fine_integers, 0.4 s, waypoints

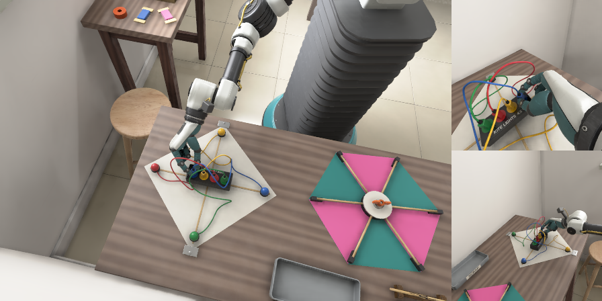R 521 -647 44, 67 30 -68, 39 -92 -2, 0, tips 23 37 123, 30 58 125, 7 45 63, -10 43 56, -22 42 51. Base. Camera 846 -590 785, -46 5 -89, 4 100 4
52056,-64735,4429,-26801,-5262,-11521,0,2273,3686,12332,3019,5757,12541,673,4520,6312,-1041,4270,5593,-2189,4191,5078,0,0,0

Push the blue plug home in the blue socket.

52195,-64730,4301,-26856,-5309,-11484,0,1805,5658,11658,2008,3727,11609,674,4518,6322,-1065,4299,5587,-2147,4192,5067,3,32,19
